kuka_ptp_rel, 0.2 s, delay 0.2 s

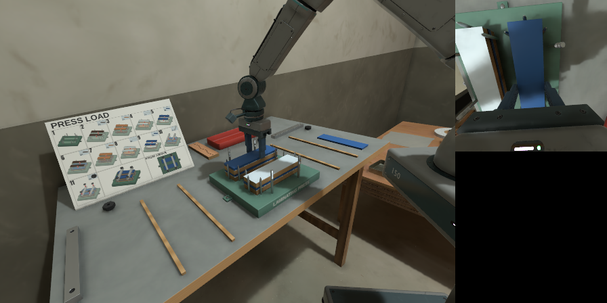R joints 29 40 3 101 -3 39 -68, 526 -232 87, -1 0 -100, 69 -72 -1, 54. Torso joints 586. Base. Camera 507 437 404, 16 -90 -42, -99 -13 -10

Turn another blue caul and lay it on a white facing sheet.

PTP_REL {A1 0.46, A2 0.21, A3 0.34, A4 -0.24, A5 0.27, A6 0.28, A7 -0.42}
GRIP(66.1)
